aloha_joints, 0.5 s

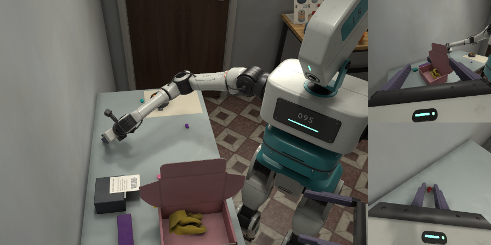R joints 1 69 -10 73 -152 74 93, 341 -782 18, -4 -67 -74, -100 6 0, 27. L joints 11 31 12 123 -74 77 -36, 409 129 318, 27 -96 -12, -96 -27 6, 128. Torso joints 377. Base. Camera 989 148 1085, -60 -44 -67, -60 80 0
[0.199, 0.538, 0.215, 2.153, -1.295, 1.351, -0.635, 1.00, 0.025, 1.202, -0.173, 1.279, -2.647, 1.294, 1.618, 0.21, 0.377, 0.000, 0.000, 0.000]

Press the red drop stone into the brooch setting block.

[0.199, 0.538, 0.215, 2.154, -1.295, 1.351, -0.635, 1.00, 0.016, 1.212, -0.165, 1.290, -2.638, 1.301, 1.620, 0.00, 0.377, 0.000, 0.000, 0.000]
